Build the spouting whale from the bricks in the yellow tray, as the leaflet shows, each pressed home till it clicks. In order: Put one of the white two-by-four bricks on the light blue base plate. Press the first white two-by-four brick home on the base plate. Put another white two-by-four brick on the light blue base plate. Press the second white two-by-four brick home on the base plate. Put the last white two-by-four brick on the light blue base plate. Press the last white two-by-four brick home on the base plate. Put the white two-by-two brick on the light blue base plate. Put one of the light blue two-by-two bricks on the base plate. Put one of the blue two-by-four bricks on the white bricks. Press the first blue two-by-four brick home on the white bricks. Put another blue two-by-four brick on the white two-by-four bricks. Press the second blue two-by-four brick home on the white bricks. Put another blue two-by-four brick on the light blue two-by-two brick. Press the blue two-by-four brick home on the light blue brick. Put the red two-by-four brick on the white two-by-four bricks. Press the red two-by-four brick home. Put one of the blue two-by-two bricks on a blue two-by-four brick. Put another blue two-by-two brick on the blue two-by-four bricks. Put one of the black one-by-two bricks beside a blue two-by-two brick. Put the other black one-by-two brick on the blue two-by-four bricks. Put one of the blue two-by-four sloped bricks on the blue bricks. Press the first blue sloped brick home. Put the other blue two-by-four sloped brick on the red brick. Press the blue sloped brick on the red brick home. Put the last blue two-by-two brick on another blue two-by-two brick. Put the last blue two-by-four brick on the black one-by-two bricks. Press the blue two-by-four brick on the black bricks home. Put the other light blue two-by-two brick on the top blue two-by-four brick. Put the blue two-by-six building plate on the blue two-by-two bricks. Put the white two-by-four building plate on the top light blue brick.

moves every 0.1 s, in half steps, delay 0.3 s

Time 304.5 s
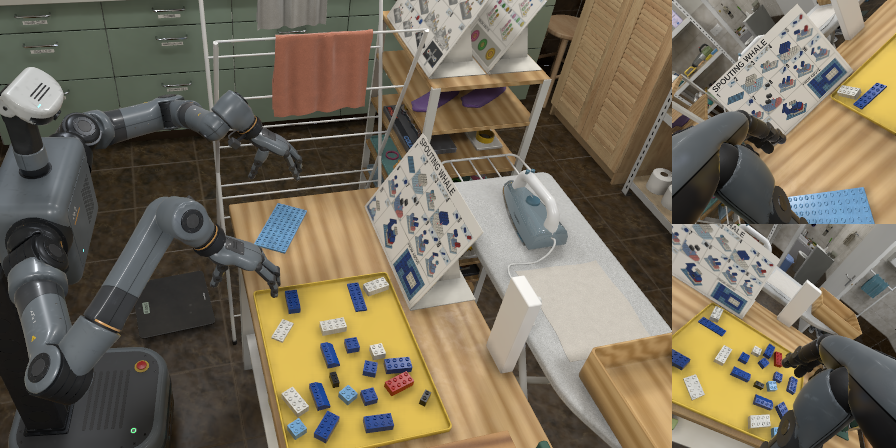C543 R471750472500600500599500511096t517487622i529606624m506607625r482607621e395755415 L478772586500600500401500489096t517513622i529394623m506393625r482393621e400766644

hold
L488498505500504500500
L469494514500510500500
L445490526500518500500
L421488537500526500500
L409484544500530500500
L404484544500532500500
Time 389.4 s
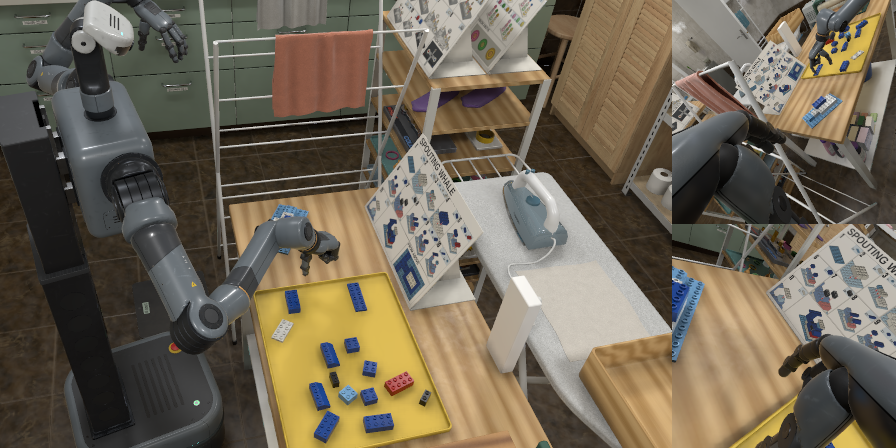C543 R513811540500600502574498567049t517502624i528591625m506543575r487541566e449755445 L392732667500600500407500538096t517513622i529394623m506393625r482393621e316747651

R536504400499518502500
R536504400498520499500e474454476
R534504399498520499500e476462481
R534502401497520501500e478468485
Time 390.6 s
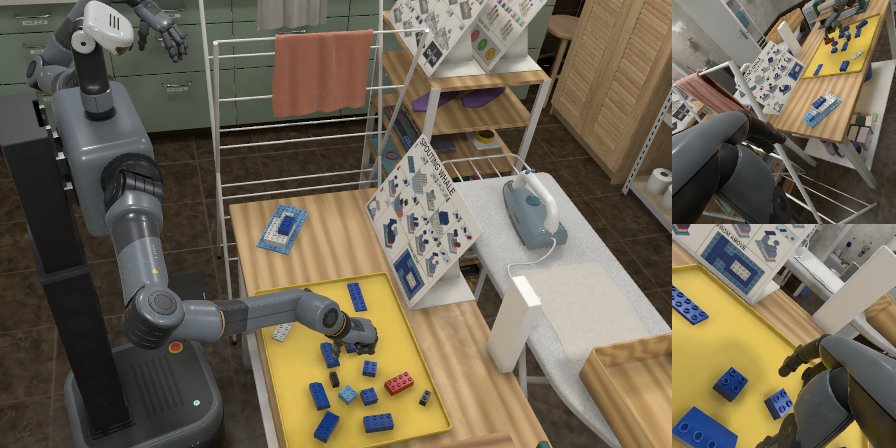C543 R536813473500600501596500529049t517502624i528591625m506543575r487541566e435732432 L391732667500600500407500538096t517513622i529394623m506393625r482393621e316747651

R534504399498520499500
R534508405497518501500
R527514428497514501500
R516518454498508499500
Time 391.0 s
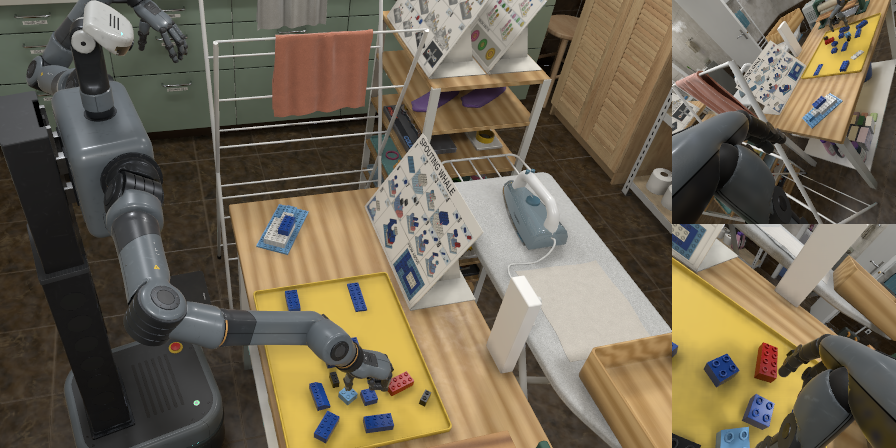C543 R544814448500600501599500513049t517502624i528591625m506543575r487541566e437731433 L391732667500600500407500538096t517513622i529394623m506393625r482393621e316747651

R506514479500504500500
hold
hold
hold
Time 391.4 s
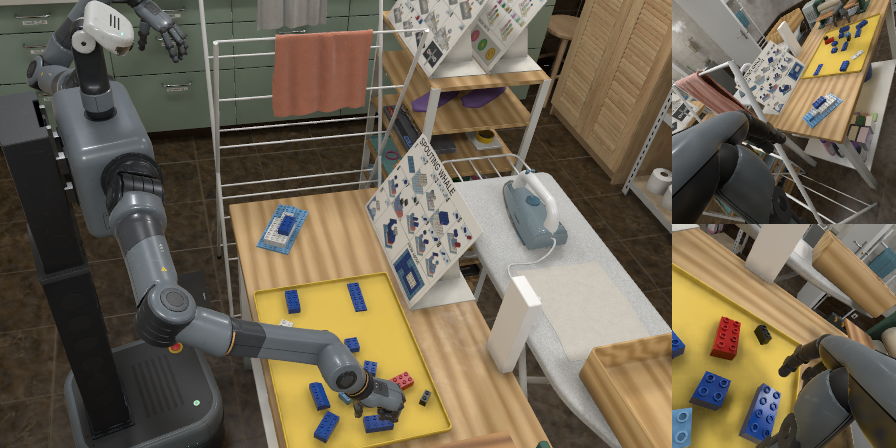C543 R547817440500600501600500507049t517502624i528591625m506543575r487541566e440734434 L392732667500600500407500538096t517513622i529394623m506393625r482393621e316747651

R500512500
R502524501
R501530503
R499530502t500502500i500496500
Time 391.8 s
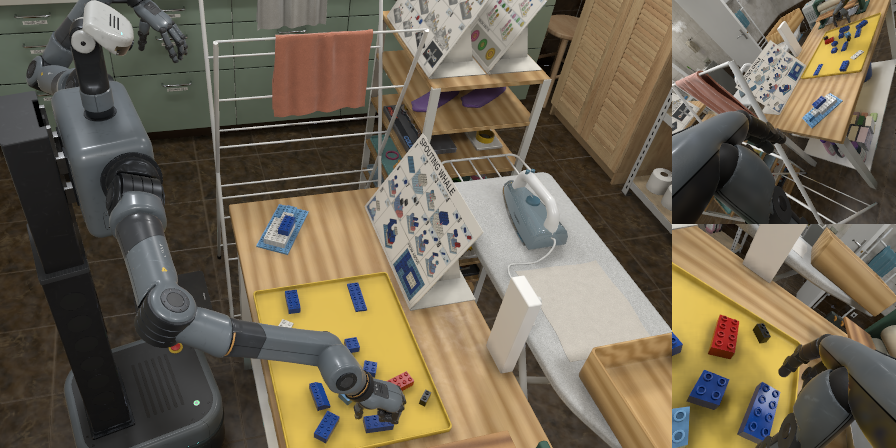C543 R547818440500600500600500507049t517502624i528591625m506543575r487541566e440735435 L391732667500600500407500538096t517513622i529394623m506393625r482393621e316747651

R499524502t500504500i499494500
R500518500
R500512500498500499500t500504500i500499500
R500506500t500504500
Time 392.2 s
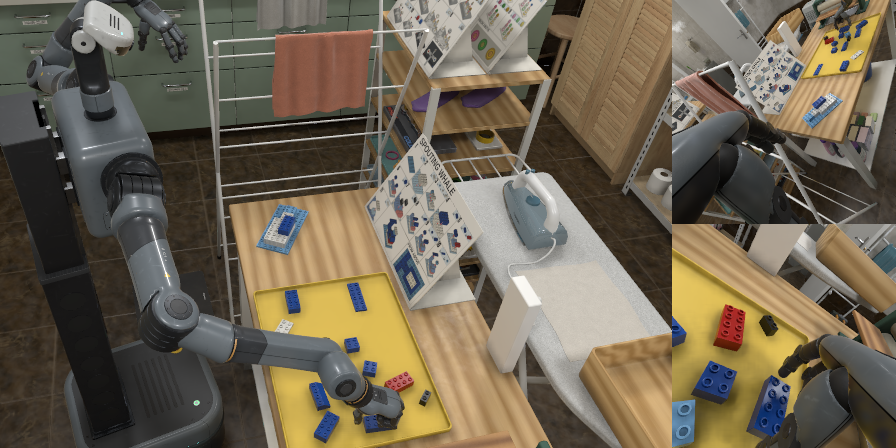C543 R547824440500600500600500507046t517503624i527587625m506543575r487541566e441740436 L391732667500600500407500538096t517513622i529394623m506393625r482393621e316747651

R500502500
R500500500t500503500
hold
Rt500502500
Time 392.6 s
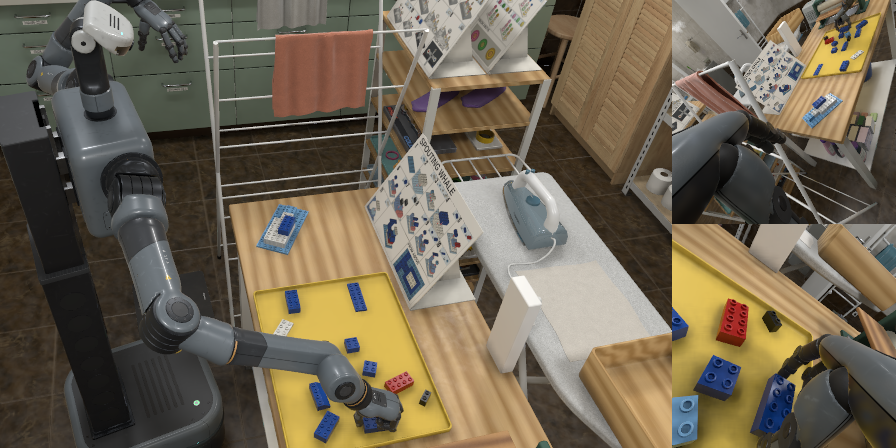C543 R547826440500600500600500507041t517508624i527586625m506543575r487541566e441741436 L391732667500600500407500538096t517513622i529394623m506393625r482393621e316747651

Rt500502500
Ri500494500
R500496500t500509500i499487500m500500497r500500498
R500476500t501517498i499480498r500500497
R497458505t502519498m500500497
R482456536500492500500t503521498i499481498m500500497r500500497
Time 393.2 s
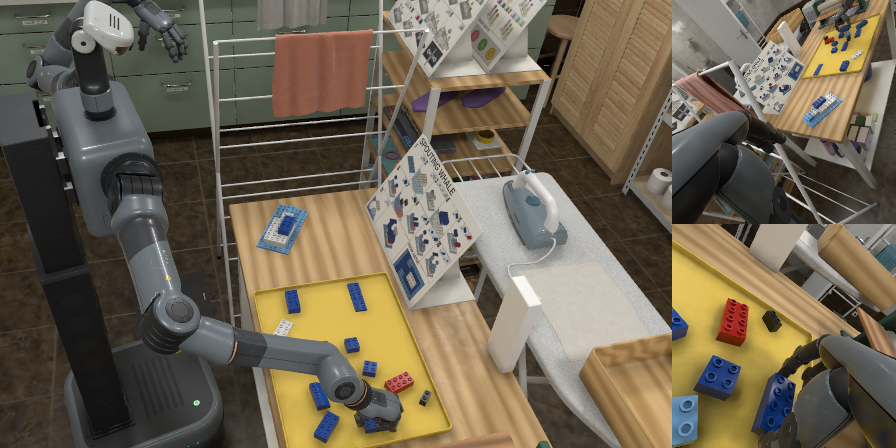C543 R547825440500600500600500507038t517509624i527584625m506544574r487541566e441741436 L391732667500600500407500538096t517513622i529394623m506393625r482393621e316747651

R468462569500486500500m500500497r500500497
R461476588502482501500m500500497e483466489
R458488598502480501500i498480497m500500497r500500497
R457494599500480500500
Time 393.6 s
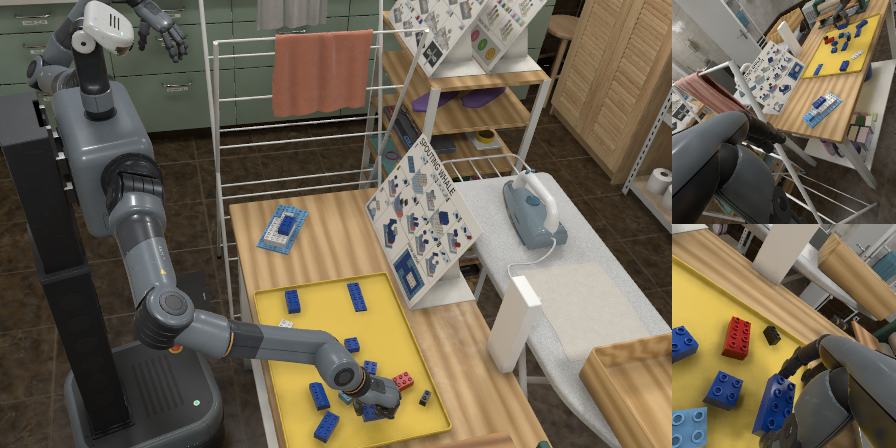C543 R543816450501600499599500514037t516510624i527583625m506544570r487541561e438733433 L391732667500600500407500538096t517513622i529394623m506393625r482393621e316747651

R457496597502480501500m500500497r500501497
R457496597502480501500
R457496599502480501500
R457496599500480500500m500501498r500501499
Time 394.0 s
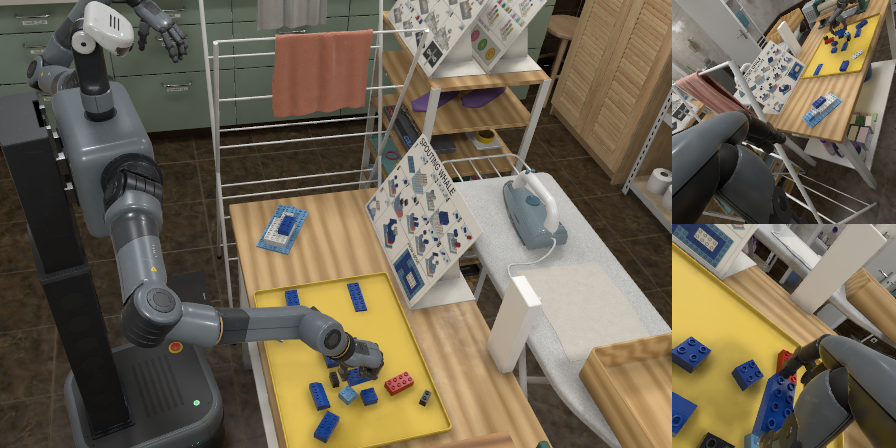C543 R535814469501600500596500527037t516510624i527583625m506544567r487541559e433732432 L392732667500600500407500538096t517513622i529394623m506393625r482393621e316747651

R457496599500480500500
R458496598502480501500e513510506
R458494598502478501500e521506508
R457494597502478501500
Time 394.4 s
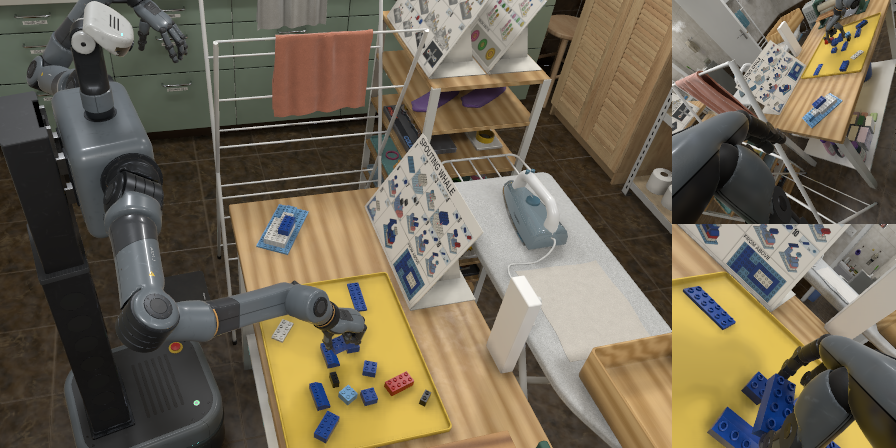C543 R524813494501600499590499543038t516510624i527583625m506545564r486542557e433736432 L391732667500600500407500538096t517513622i529394623m506393625r482393621e316747651

R456496599502480501500
R458496598500480500500
R458494598500480500500
R457494597502480501500
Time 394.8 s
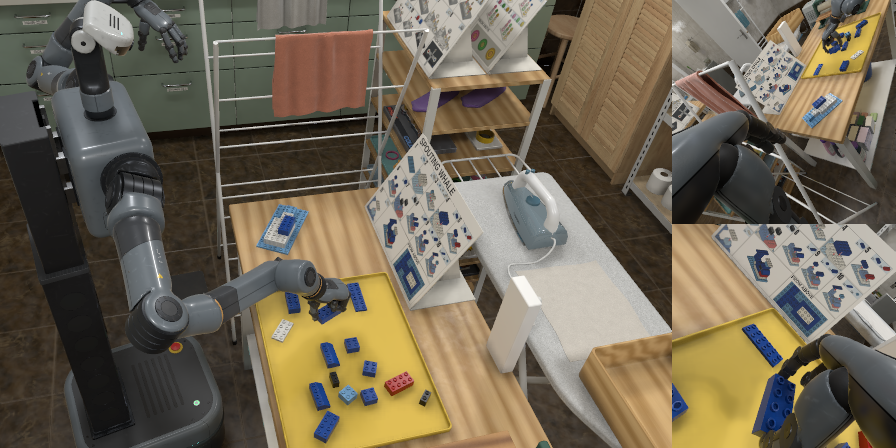C543 R514812516501600500582500557038t516510624i527583625m506545564r486542557e437740434 L391732667500600500407500538096t517513622i529394623m506393625r482393621e316747651

R456494599502480501500
R457494599500480500500
R458494598500480500500
R457496597502480501500
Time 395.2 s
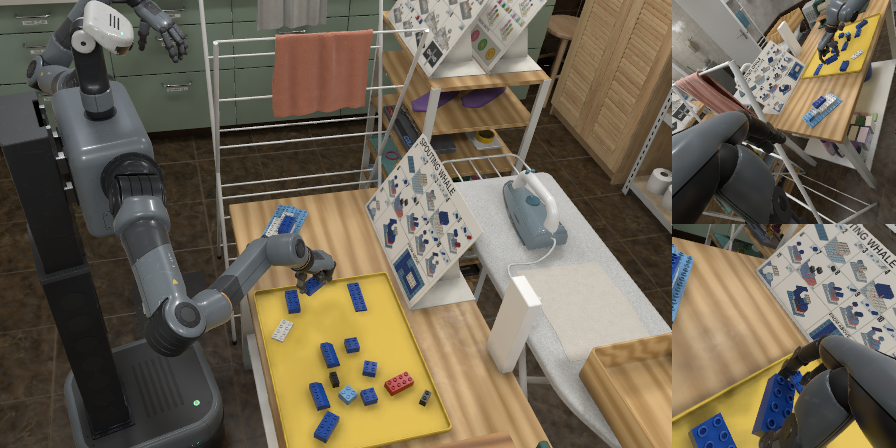C543 R505811537501600499573500569038t516510624i527583625m506545564r486542557e444750440 L391732667500600500407500538096t517513622i529394623m506393625r482393621e316747651

R457496597502480501500t504521498
R456496599502480501500
R458496598500480500500
R458498598500480500500
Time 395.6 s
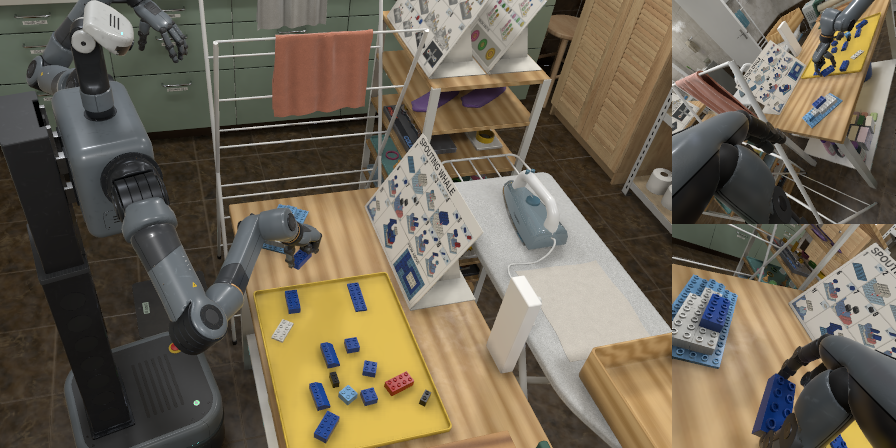C543 R496810559501600500561500579038t516510624i527583625m506545564r486542557e453762452 L391732667500600500407500538096t517513622i529394623m506393625r482393621e316747651

R456498599502480501500
R456500599502480501500
R459504591503480499500
R468510569501484498500
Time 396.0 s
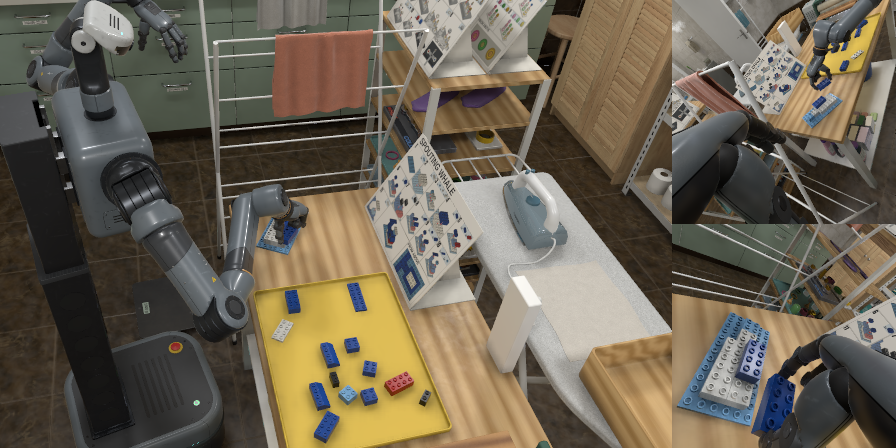C543 R487810578500600499550500587038t516510624i527583625m506545564r486542557e461772469 L391732667500600500407500538096t517513622i529394623m506393625r482393621e316747651

R480516546500490500500
R489512522e505502516
hold
hold
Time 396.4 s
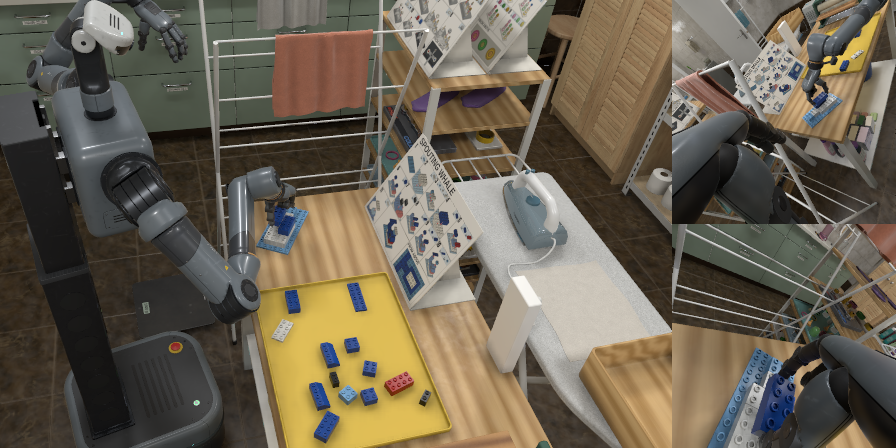C543 R480812594501600499539500592038t516510624i527583625m506545564r486542557e464776483 L391732667500600500407500538096t517513622i529394623m506393625r482393621e315747651

hold
hold
hold
R502500501
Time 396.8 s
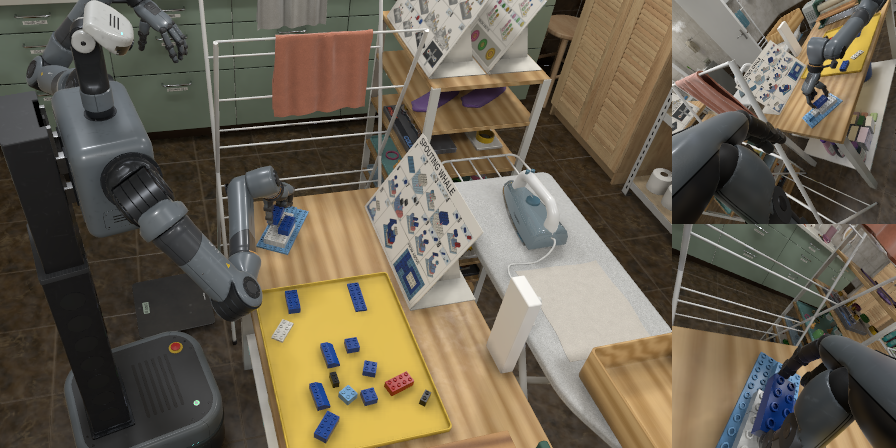C543 R480813595501600500539500592038t516510624i527583625m506545564r486542557e465776483 L391732667500600500407500538096t517513622i529394623m506393625r482393621e315747651

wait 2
R501500498
hold
R500500500
R500502500
R497506501499504497500
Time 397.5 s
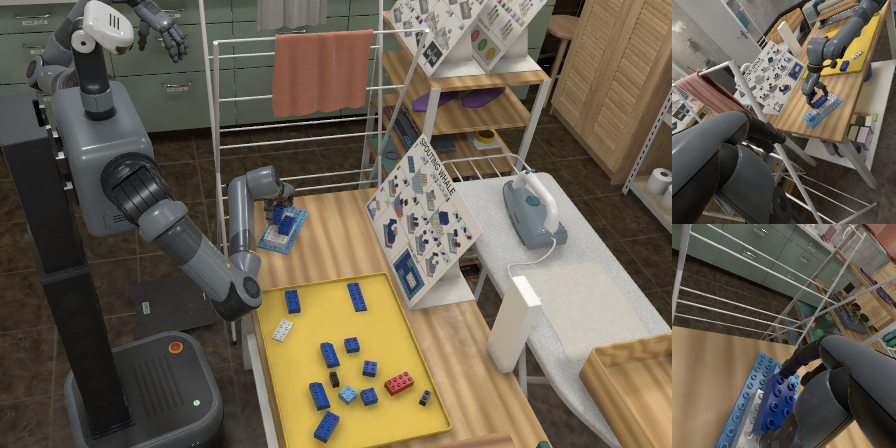C543 R480813595501600500539500592038t516510624i527583625m506545564r486542557e465776483 L391732667500600500407500538096t517513622i529394623m506393625r482393621e316747651

R496514500
R498520499
R501522498
R504518497
R505514498
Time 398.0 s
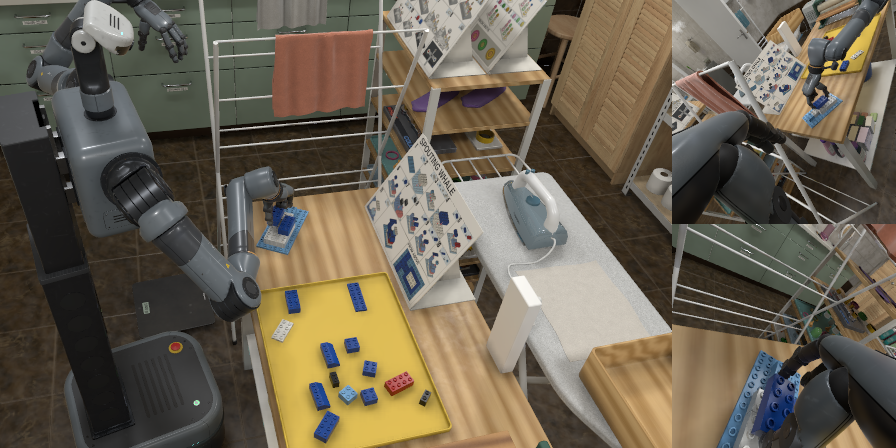C543 R480815595502600499541500591038t516510624i527583625m506545564r486542557e464777483 L391732667500600500407500538096t517513622i529394623m506393625r482393621e316747651

R503512499
R500510500
R500508500t505521498
R500508500
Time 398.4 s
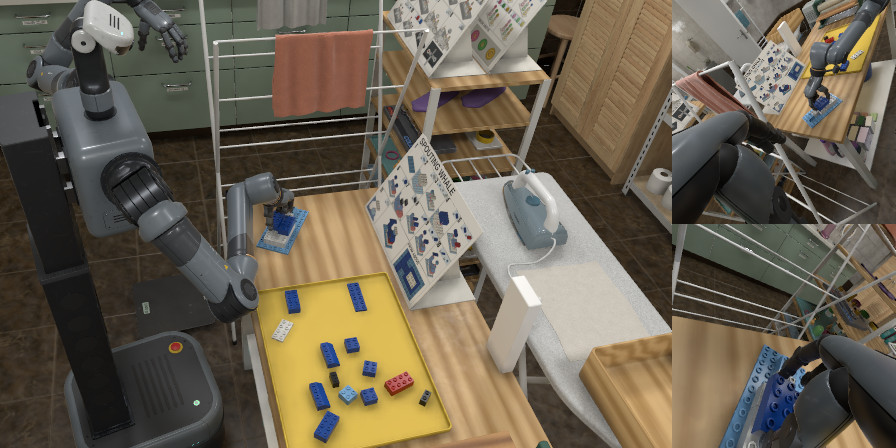C543 R481819595502600499541500591038t516510624i527583625m506545564r486542557e463778483 L391732667500600500407500538096t517513622i529394623m506393625r482393621e316747651

R500512500
R500514500
hold
hold
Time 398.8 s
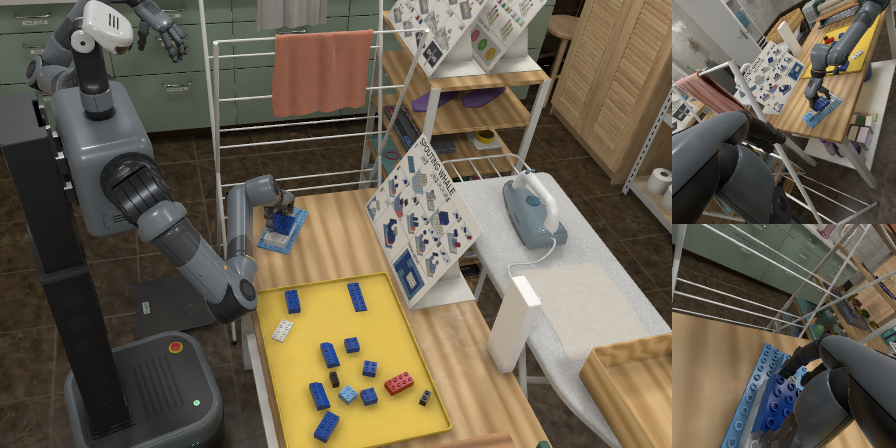C543 R481820595502600500541499591038t517509624i527583625m506545564r486542557e462778483 L391732667500600500407500538096t517513622i529394623m506393625r482393621e316747651

R501506498t502510500i499491500
R501500498t500501500i500500501
R501500498t500499500i500501500
R500496500t500498500i500501500
R500486500t500498500i500501499
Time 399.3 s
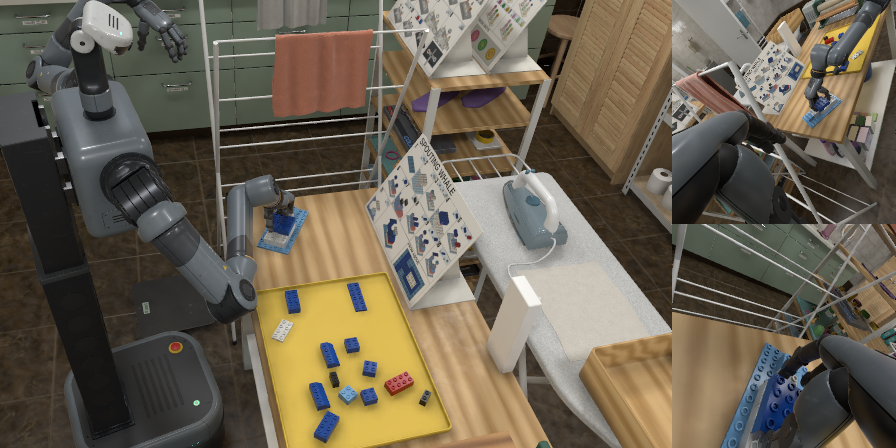C543 R481820595502600499541500591039t517509624i527584625m506545564r486542557e462778483 L391732667500600500407500538096t517513622i529394623m506393625r482393621e315747651

R500476500t500497500i500502500
R502472505i500502500
R506472514i500503500m500499504r500499504
R513480533504500500500m500499507r500499505
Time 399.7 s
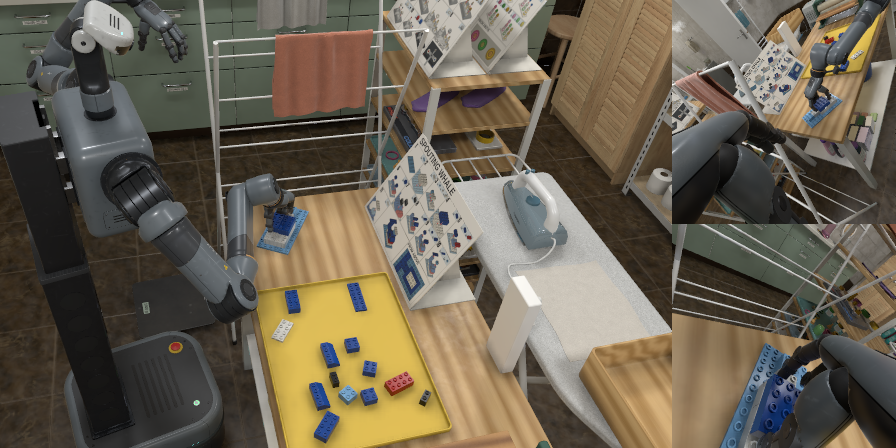C543 R481817595502600499541500591043t516506624i527586625m506545564r486542557e463777483 L391732667500600500407500538096t517513622i529394623m506393625r482393621e315747651

R519494547506502501500i500501500m500499507r500499505
R515504541m500500506r500499505
R509510522m500500504r500499505
R504516506
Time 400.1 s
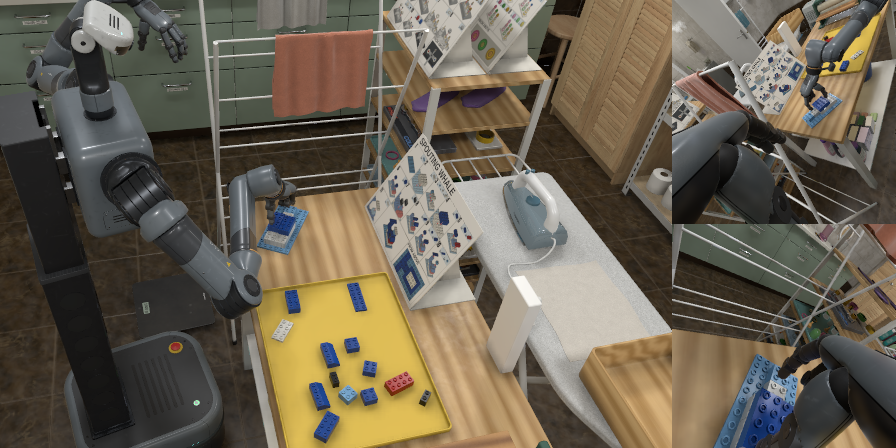C543 R483813600502600501541498591045t516504624i527588625m506543569r487541561e465777489 L391732667500600500407500538096t517513622i529394623m506393625r482393621e316747651

R500518500m500500502
R499522497
R498534495
R499540493502500501500t502501500
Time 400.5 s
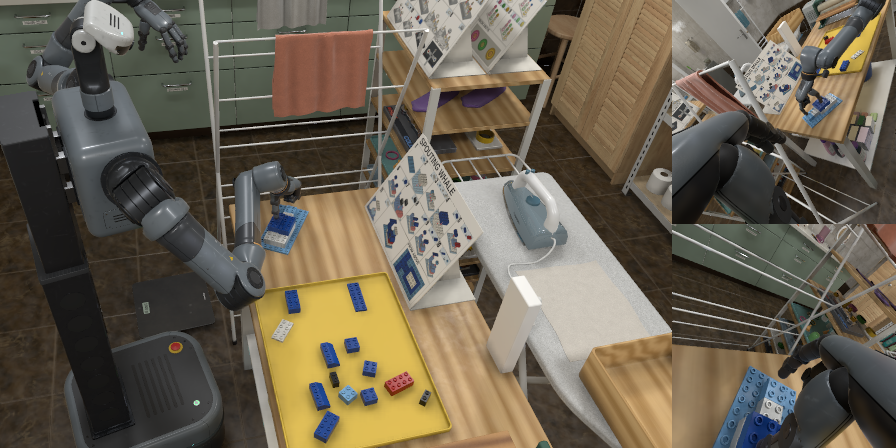C543 R484815605501600502542497591045t516504624i527588625m506543574r487540566e466778492 L391732667500600500407500538096t517513622i529394623m506393625r482393621e315747651

R500544491
R503542490502500501500t504501501
Rt505501501
R503540490t505501501
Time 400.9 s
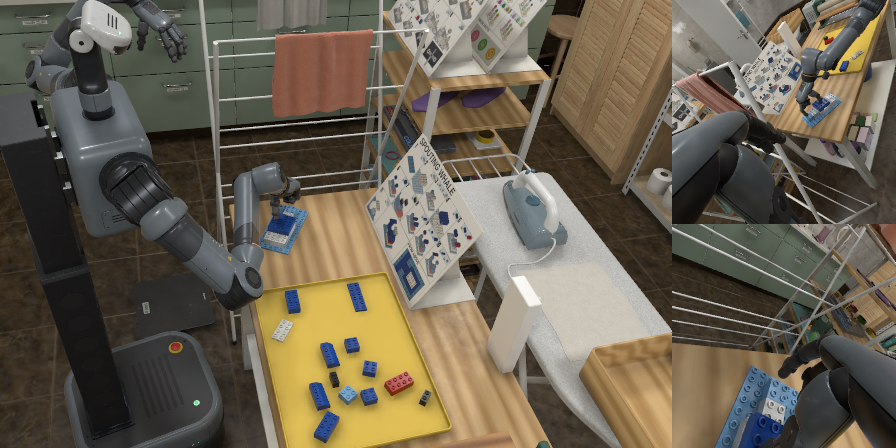C543 R484816605502600502541497591046t514503623i527588625m506543575r487540566e465778492 L391732667500600500407500538096t517513622i529394623m506393625r482393621e315747651

Rt505501501
R503536490t506501501
R503518495
R504496496t504504501i500497500
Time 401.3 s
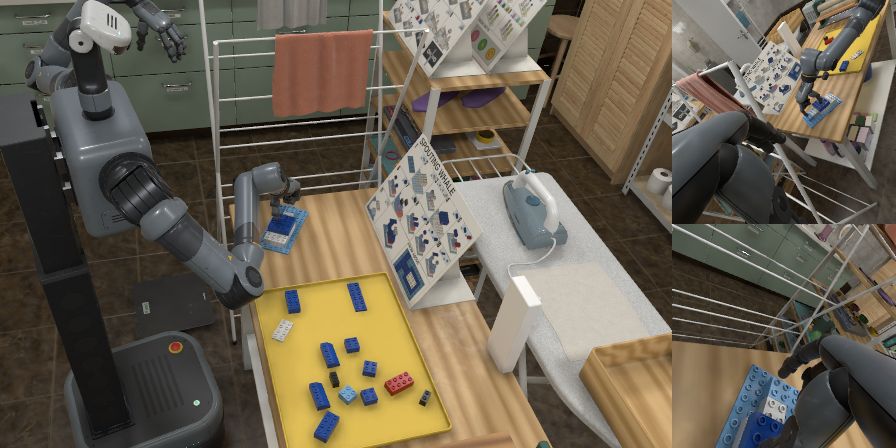C543 R484816605502600501541499591045t515504623i527588625m506543575r487540566e466778493 L391732667500600500407500538096t517513622i529394623m506393625r482393621e315747651

R504478491506502501500t501508500i499491500
R505464480505508498500t499511500i499488500
R511468445504518500500t498509500i499494500e492492449
R519484411502526501500t499501500i499495500
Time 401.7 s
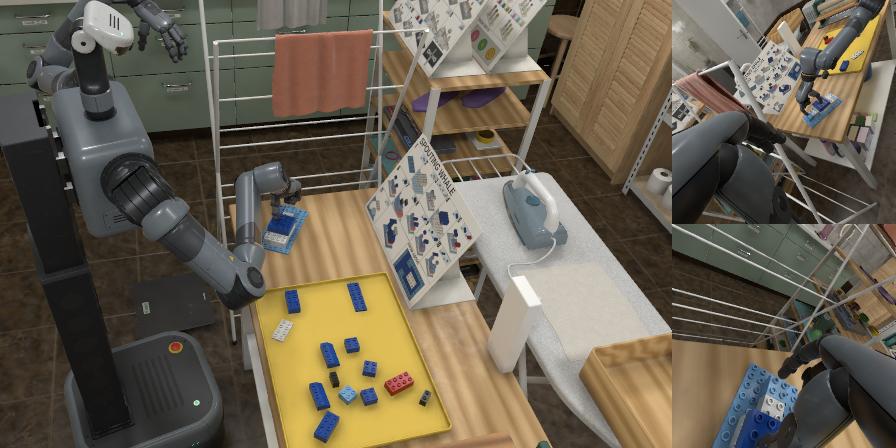C543 R485815604501600501542499591039t518508624i527585625m506543575r487540566e466778491 L392733667500600500407500538096t517513622i529394623m506393625r482393621e316747651

R526494399500532500500t499500500
R528502398500534500500t500501500
R526504397499532502500t500499500
R525504396499532502500t501504499i500495499m500500499
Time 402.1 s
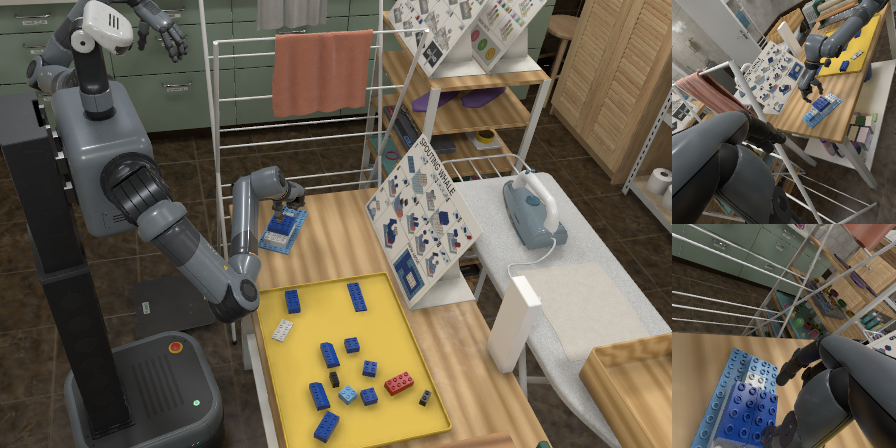C543 R490810584501600503560497580028t516515624i526575625m506543575r487540566e462776477 L392732667500600500407500538096t517513622i529394623m506393625r482393621e316747651

R525502396497534501500t500502500i500499500m500501500
R525504396497534501500t501504500i500497500e457468430
R525504396499532502500t500501500i500502500
R525504396497532501500i500502500
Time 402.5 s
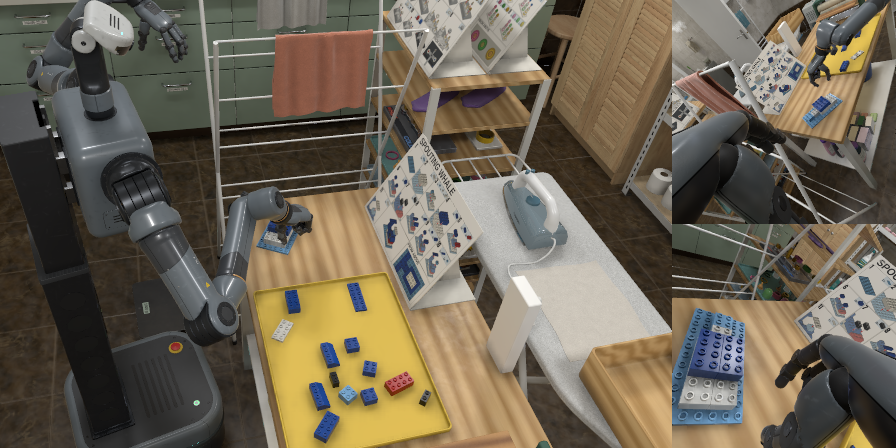C543 R494810565501600503576497565024t517517623i526572624m506544575r487540566e451773460 L391732667500600500407500538096t517513622i529394623m506393625r482393621e316747651

R523504395497532501500
R523502395498534499500t500499500
R522502397498534499500
R522504397497532501500
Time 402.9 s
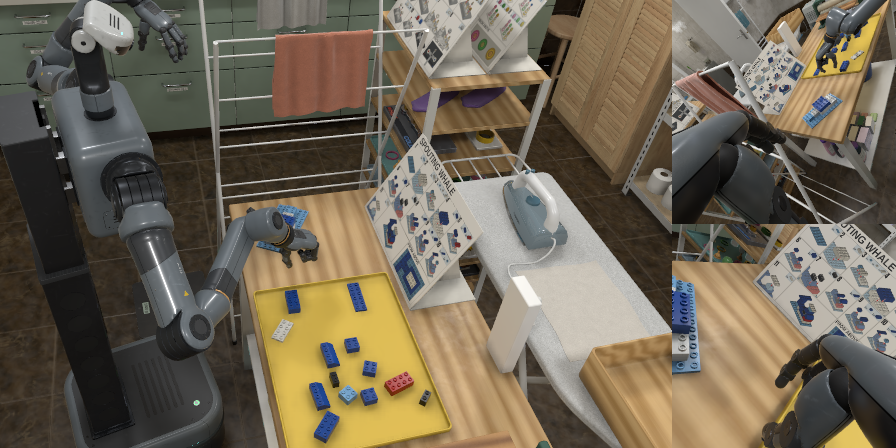C543 R500811538501600502591499541025t517518623i526574625m506544575r487540566e440764446 L391732667500600500407500538096t517513622i529394623m506393625r482393621e315747651

R521504394499532502500
R521504394499534502500
R520504396497534501500e452478481
R520504396498532499500e455482487
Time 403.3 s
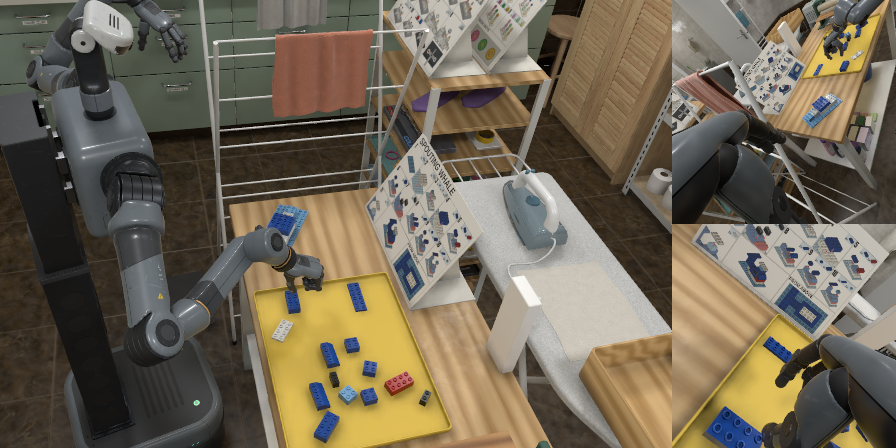C543 R505812515500600502599499517025t517518623i526575625m506544575r487540566e428757437 L391732667500600500407500538096t517513622i529394623m506393625r482393621e315747651

R520504396498532499500e456488489
R518504395497534501500e461494494
R519504393497534501500e465496498
R518504395497534501500e471498499
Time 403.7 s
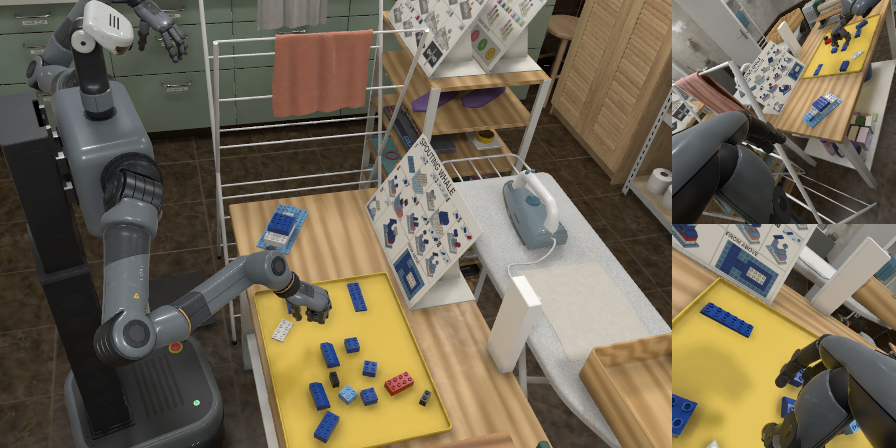C543 R508812495501600502600500496025t517518623i526575625m506544575r487540566e417752434 L391732667500600500407500538096t517513622i529394623m506393625r482393621e316747651

R518504395498532499500e476498499
R517502397498532499500
R516502396497532501500
R516504396497532501500
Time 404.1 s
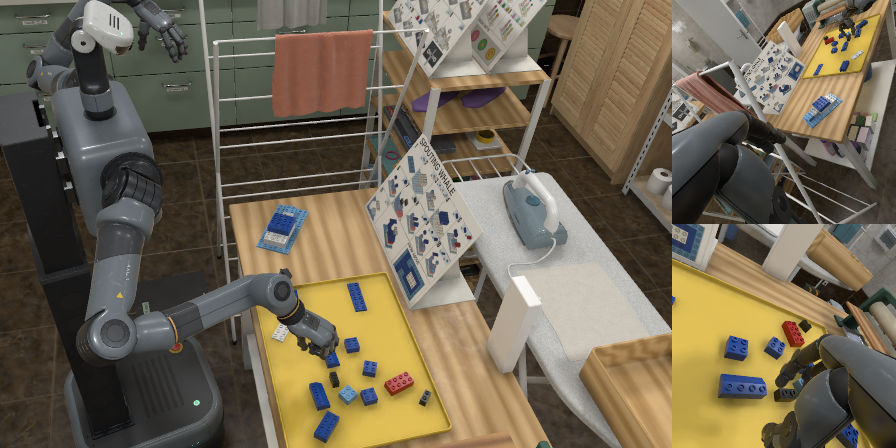C543 R513813469500600501595500468025t517518623i526575625m506544575r487540566e410752433 L391732667500600500407500538096t517513622i529394623m506393625r482393621e315747651

R516506396498532499500e499504502
R515506402498532499500e506502501
R512512426497524501500
R508518453497516501500
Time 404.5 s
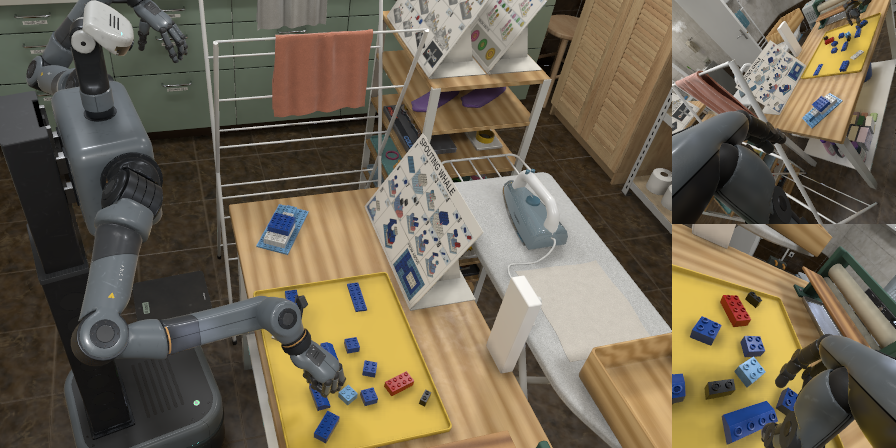C543 R516814449500600501585500448025t517518623i526575625m506544575r487540566e408753434 L391732667500600500407500538096t517513622i529394623m506393625r482393621e316747651

R503514477
hold
hold
hold
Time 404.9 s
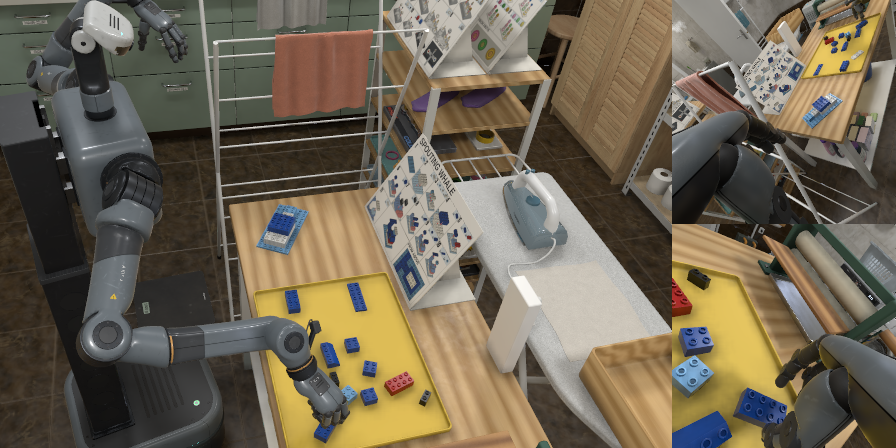C543 R518817436500600500578500437025t517518623i526575625m506544575r487540566e410754435 L392732667500600500407500538096t517513622i529394623m506393625r482393621e316747651

hold
hold
R503512499
R503524499
R503530499
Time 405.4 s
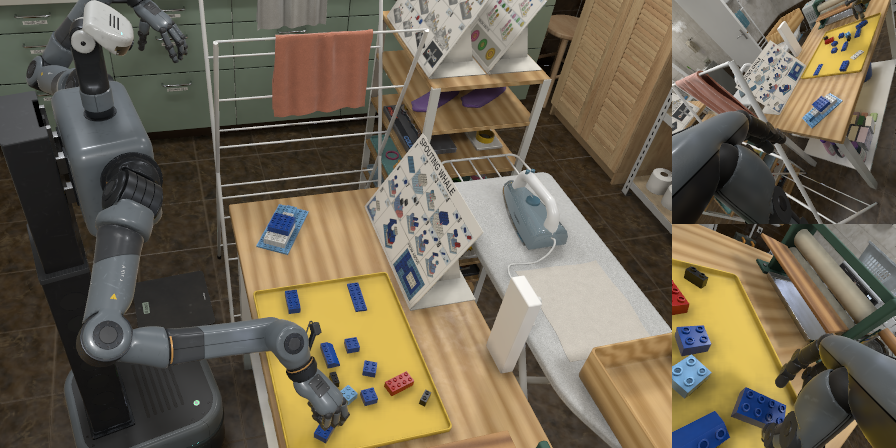C543 R518817437500600499578500437025t517518623i526575625m506544575r487540566e410754435 L391732667500600500407500538096t517513622i529394623m506393625r482393621e316747651

R500530500t500502500i500498500
R500524500501500498500t500505500i500496500
R500520500i500496500
R499512502t500504500i500496500
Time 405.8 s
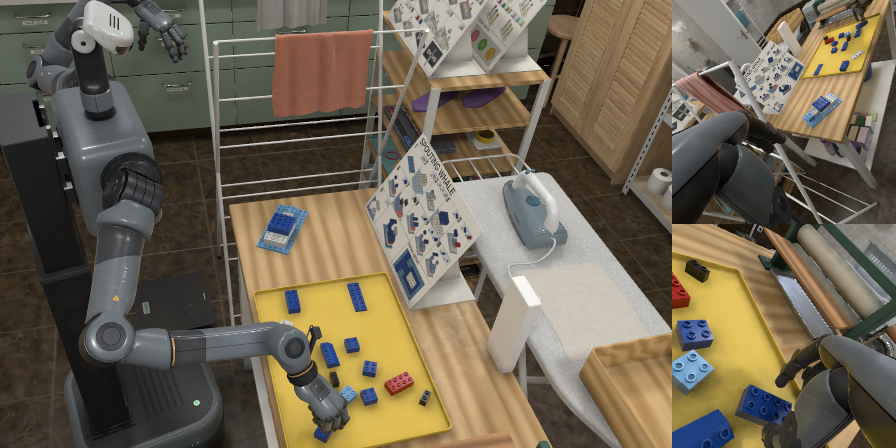C543 R518823437500600499578500437025t517518623i526574625m506544575r487540566e411757436 L391732667500600500407500538096t517513622i529394623m506393625r482393621e316747651

R500504500t500503500i500496500
R500502500t500503500i500496500
Rt500500501i500498500
Rt500505499i499494499m500500499r500500499
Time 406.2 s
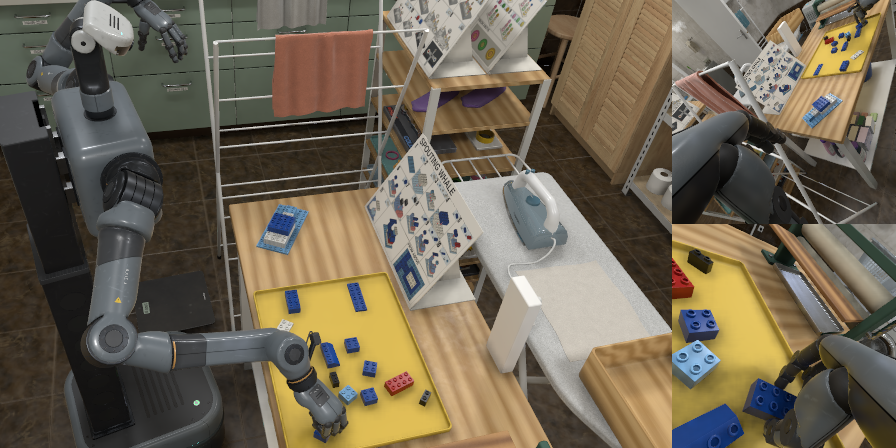C543 R518825437500600500578500437018t517523623i526570625m506544575r487540566e410758437 L391732667500600500407500538096t517513622i529394623m506393625r482393621e316747651

Rt501513497i499487496m500500497r500500497
Rt502519495i499482494
Rm500500497r500500497
Rt503519495i499482494m500500497r500500497
R498500499m500500497r500500497
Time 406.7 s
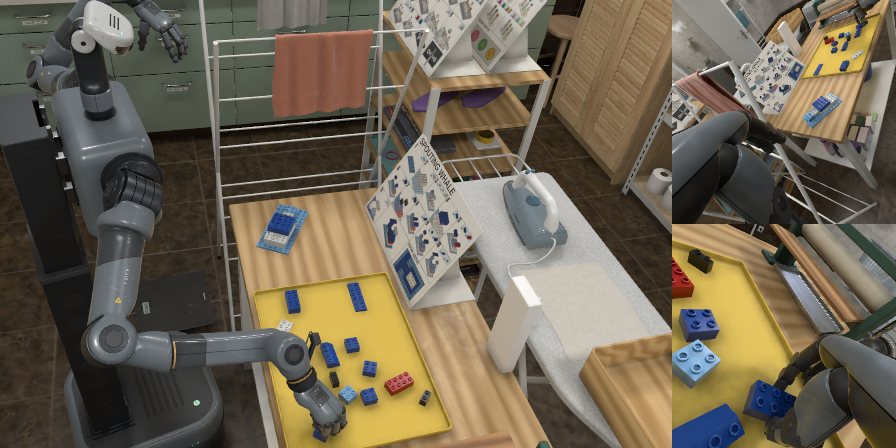C543 R518826437500600500578500437014t516525623i525567624m506544573r487540564e410759437 L391732667500600500407500538096t517513622i529394623m506393625r482393621e316747651

Rm500500497r500500497
hold
Rm500500497r500501497
hold
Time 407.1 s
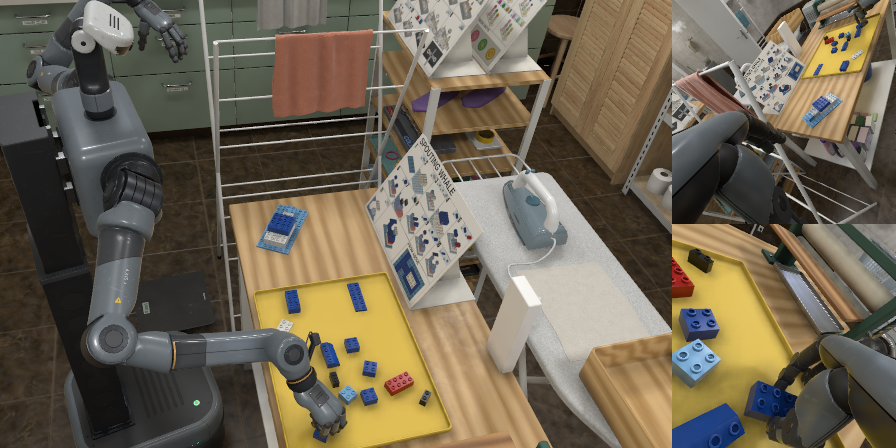C543 R518826437500600500578499437014t515525623i525566624m506544568r487540560e410759437 L391732667500600500407500538096t517513622i529394623m506393625r482393621e316747651

R500488500t505519495m500500497
R500466500m500500497r500501499
R497452521500488500500e494470486
R490456560500468500500e487460482
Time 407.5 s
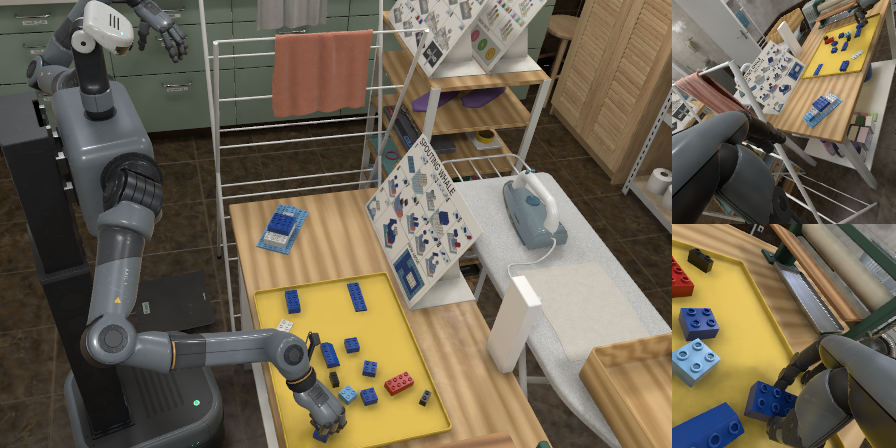C543 R518825437500600500578500437014t515525623i525567624m506544566r487541557e410758436 L391732667500600500407500538096t517513622i529394623m506393625r482393621e316747651

R485468589500452500500
R482484600502446501500
R483492603502444501500
R483496603502442501500
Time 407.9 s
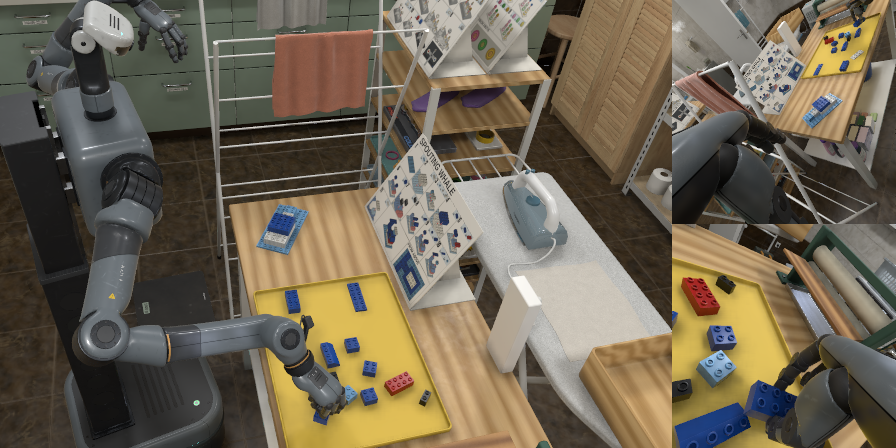C543 R515815451501600500591499460014t516525623i525567624m506544563r487542557e407751433 L391732667500600500407500538096t517513622i529394623m506393625r482393621e316747651

R483496603502442501500e517466488
R483496601500442500500e529462487
R483496603500442500500e538464490
R483494603502444501500e548462493
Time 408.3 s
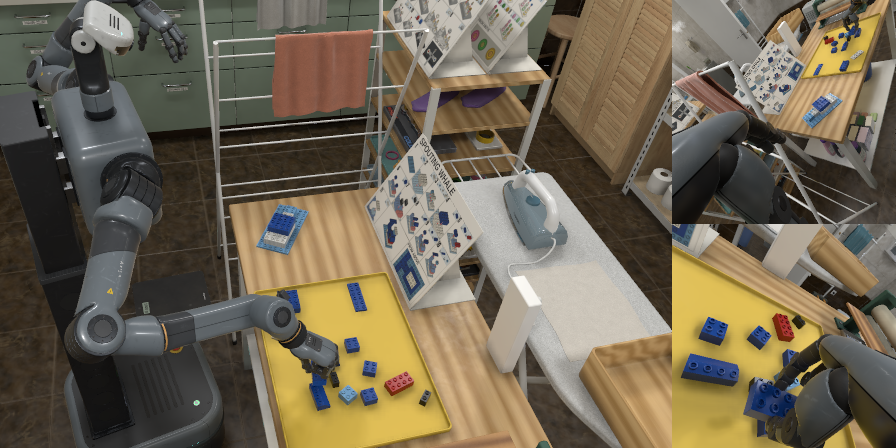C543 R512814471500600500600500497014t516525623i525567624m506544563r487542557e409745431 L391732667500600500407500538096t517513622i529394623m506393625r482393621e316747651

R483494603502444501500
R483496603502442501500
R484496604502442501500
R484494604503442499500
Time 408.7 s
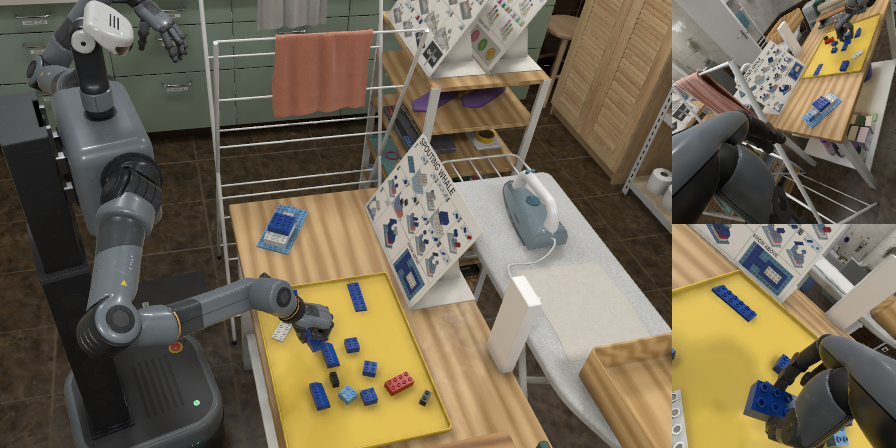C543 R508813493500600499592500539014t516525623i525567624m506544563r487542557e419737430 L391732667500600500407500538096t517513622i529394623m506393625r482393621e316747651

R483494606503442499500
R485494602502444501500e591472532 Le502500501
R487494598502446501500e571520533
R485494602502444501500e556562532
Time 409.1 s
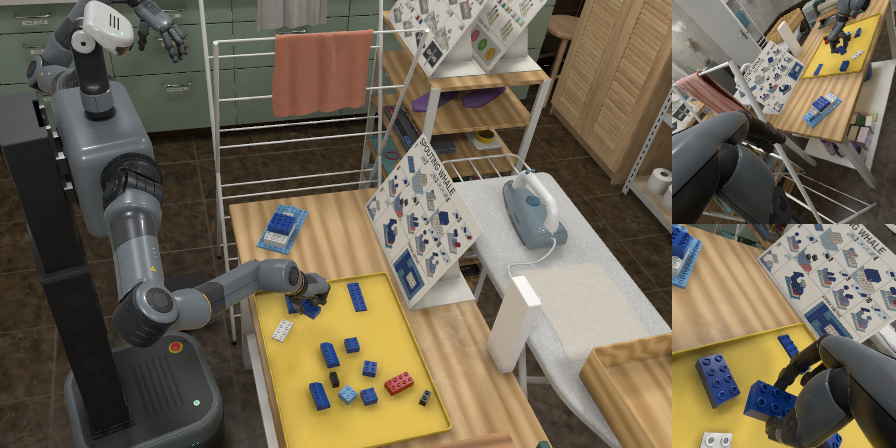C543 R504813517501600500566500575014t516525623i525567624m506544563r487542557e438728433 L391732667500600500407500538096t517513622i529394623m506393625r482393621e316747651

R482494605502442501500e559574543
R483494603502442501500
R484492604502442501500
R483494606500444500500
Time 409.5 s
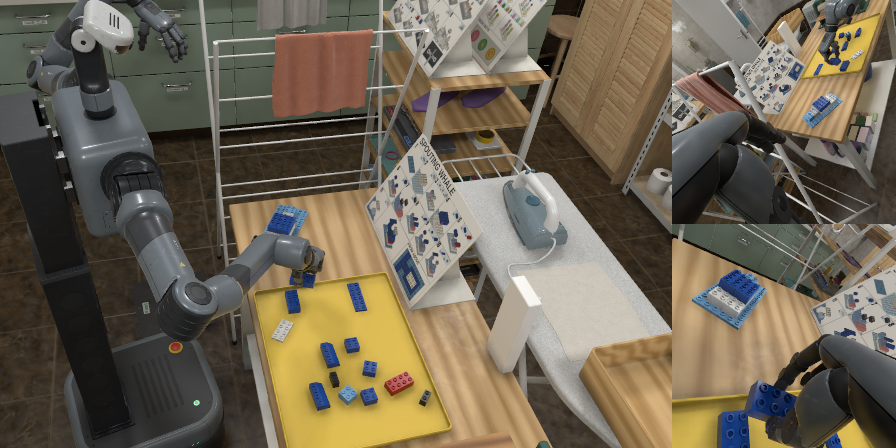C543 R500812539500600500529500596014t516525623i525567624m506544563r487542557e452738441 L391732667500600500407500538096t517513622i529394623m506393625r482393621e316747651

R483494606501444498500
R483496603502444501500
R480496604502444501500
R480496604501444498500
